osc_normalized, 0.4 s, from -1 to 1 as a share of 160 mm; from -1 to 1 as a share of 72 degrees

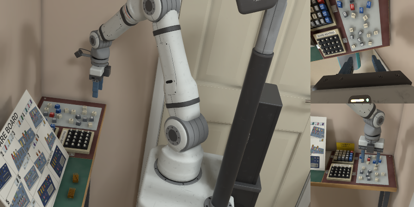R 425 -324 148, -1 0 -100, -2 -100 0, 58. Base. Camera 119 1109 977, 4 -86 -51, -98 -12 13

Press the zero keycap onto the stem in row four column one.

[0.181, 0.051, -0.158, 0.002, 0.001, 0.001, 0.56, 0.000, 0.000, 0.000]
